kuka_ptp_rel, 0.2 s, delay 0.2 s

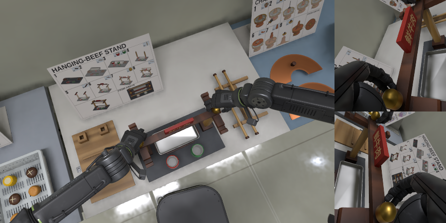R joints 99 49 -116 103 104 -36 -20, 514 -139 267, -1 -2 -100, 44 90 -3, 36, tips 12 15 104, 20 63 105, 5 64 105, -8 34 54, -18 33 47. L joints 97 60 -114 124 59 -44 41, 461 161 265, -3 2 -100, -81 59 3, 36, tips 13 -15 105, 20 -63 105, 6 -64 105, -8 -35 54, -18 -33 47. Torso joints 841. Base. Camera 329 95 1047, 27 -7 -96, -25 -97 0

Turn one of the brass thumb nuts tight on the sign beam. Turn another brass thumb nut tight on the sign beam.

R: PTP_REL {A1 -2.01, A2 -5.61, A3 2.48, A4 -9.45, A5 4.84, A6 -13.84, A7 -19.19}
R: GRIP(36.5)
R: SET_little({little_x 0.4, little_y -0.1, little_z 1.7})
L: PTP_REL {A1 0.80, A2 -3.97, A3 -1.02, A4 -0.32, A5 0.78, A6 -6.99, A7 11.88}
L: GRIP(36.2)
L: SET_ring({ring_x 0.0, ring_y 0.9, ring_z 0.6})
L: SET_little({little_x 0.4, little_y 0.0, little_z 1.4})
SET_torso({t1 1.6})
